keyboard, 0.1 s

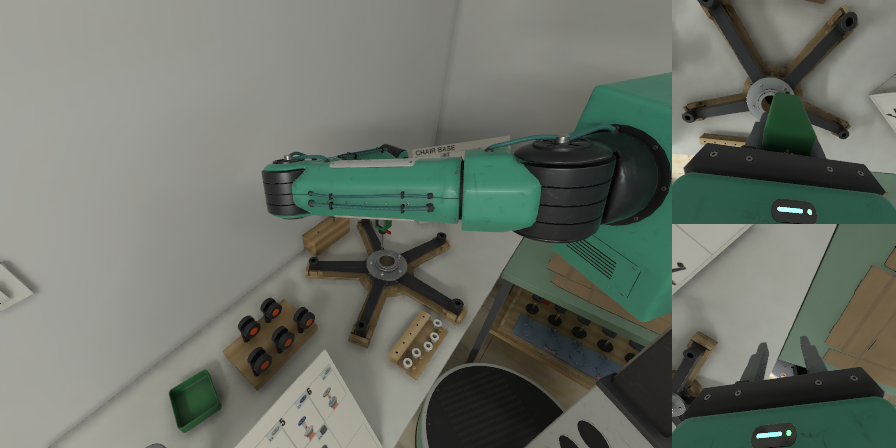R 597 684 834, 0 100 0, 99 0 -17, 47. L 128 630 755, 0 100 1, 70 0 72, 42. Base. Camera 852, -3 65 76, 100 5 0

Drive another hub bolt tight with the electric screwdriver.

L> f1 x10
